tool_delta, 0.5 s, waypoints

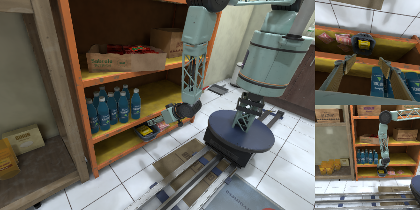R 46 639 854, -46 70 55, -76 1 -65, 94. Base. Camera 1005, 4 52 85, 100 -9 0

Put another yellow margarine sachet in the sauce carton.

R532468666502510504500 B500500500
